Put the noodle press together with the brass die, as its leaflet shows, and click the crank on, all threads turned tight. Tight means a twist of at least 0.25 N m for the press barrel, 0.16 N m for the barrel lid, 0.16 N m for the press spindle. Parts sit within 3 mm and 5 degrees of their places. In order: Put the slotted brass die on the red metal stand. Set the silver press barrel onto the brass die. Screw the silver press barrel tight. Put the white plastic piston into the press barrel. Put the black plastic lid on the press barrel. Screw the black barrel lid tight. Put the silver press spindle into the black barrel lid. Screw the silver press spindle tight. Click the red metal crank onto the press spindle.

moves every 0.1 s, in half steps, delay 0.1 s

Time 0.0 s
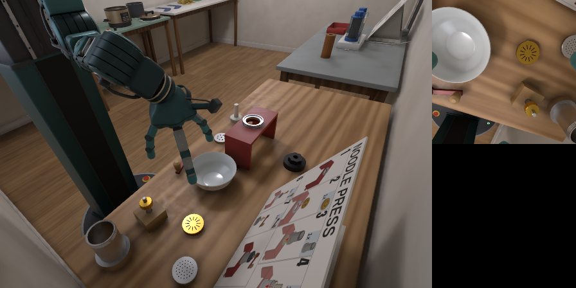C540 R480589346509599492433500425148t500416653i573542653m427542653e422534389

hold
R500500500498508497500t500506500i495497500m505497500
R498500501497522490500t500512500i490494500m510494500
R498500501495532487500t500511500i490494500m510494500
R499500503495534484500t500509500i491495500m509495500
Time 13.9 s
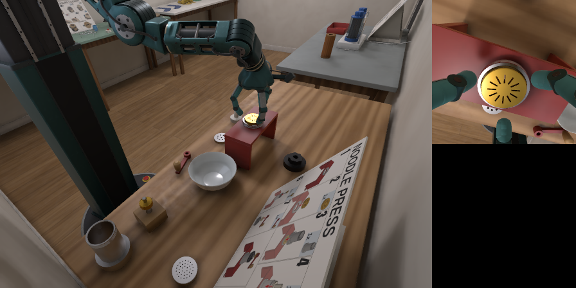C540 R527595401501600500428501431069t500457652i537521652m463521652e449532405

R447482452493512467500
R443490450493514467500
R442496448490514467500
R444498447488514468500
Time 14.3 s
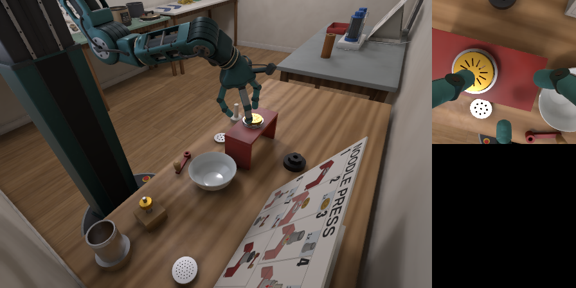C540 R516591390526596493423516438071t500456652i538522652m462522652e423546408

R443500445486514469500
R440500445485516470500
R439500443484516472500
R437502440482516473500
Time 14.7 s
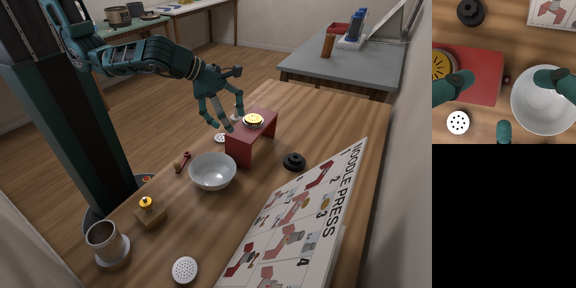C540 R505590379545587481422527443071t500456652i538522652m462522652e408550413

R433504437480518474500
R432504435479520475500
R430502432478520478500
R426504429480520482500
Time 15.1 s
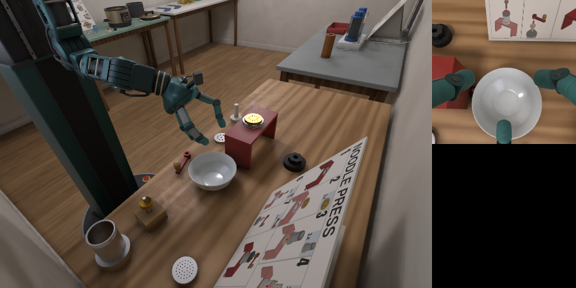C540 R489590363558571461421536450071t500456652i538522652m462522652e393551423

R426504429479522484500
R428504428481522488500
R429504426487522498500
R429504426497522506500
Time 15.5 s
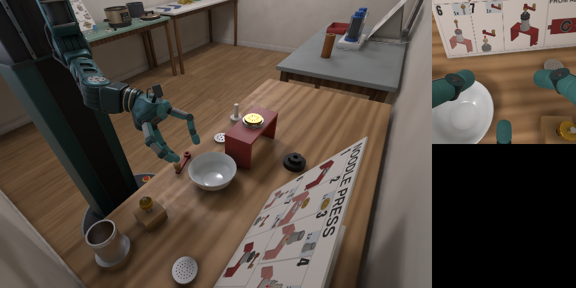C540 R475590349558559444419539457071t500456652i538522652m462522652e392551428

R430502427504522511500
R429500426508522514500
R429500426511522515500
R430500427514522515500
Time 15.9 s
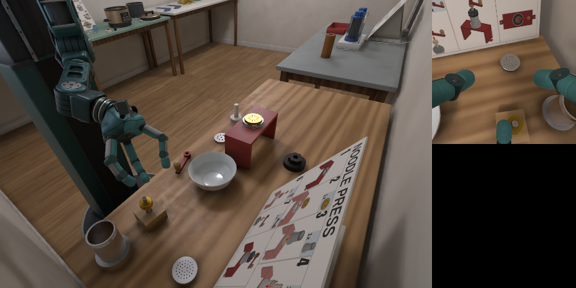C540 R459591332545564437411534471071t500456652i538522652m462522652e395551425

R434500430516520516500
R438500434518518515500
R447500445514516513500
R460498459511512507500
